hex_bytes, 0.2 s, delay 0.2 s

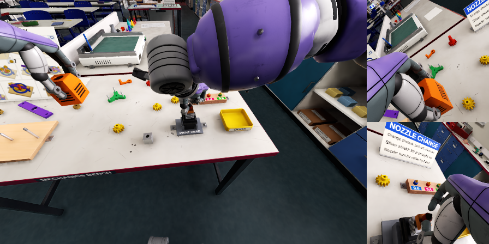R 24 280 311, 3 100 8, 51 -8 86, 11, tips 18 28 107, 18 65 108, 7 44 68, -10 40 61. L -281 171 266, 0 100 0, 12 0 -99, 45, tips 15 -18 125, 23 -78 126, 6 -78 125, -10 -44 55. Camera 378, 0 75 66, 100 0 0

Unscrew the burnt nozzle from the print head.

7F77F28057F3793D3FE578008128018007F38008008008008007FA80F800800800800800800B18800800800800800800800800800800800800
